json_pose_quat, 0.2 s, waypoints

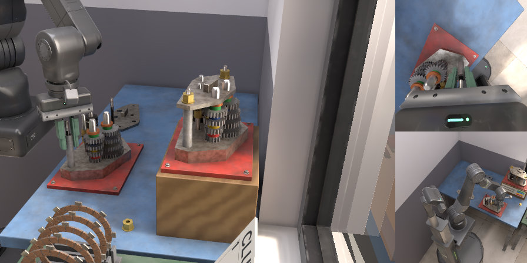R 361 -257 99, 0 0 -100, -77 -63 0, 17. Base. Camera 748 -1104 566, -10 90 -44, 99 12 3
{"arm": {"position": [0.361, -0.257, 0.099], "rotation": [0.001, -0.904, 0.429, 0.000], "gripper": 0.017}, "base": [0.000, 0.000, 0.000]}

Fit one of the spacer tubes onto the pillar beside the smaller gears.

{"arm": {"rotation": [0.001, -0.904, 0.428, 0.000], "gripper": 0.028}}
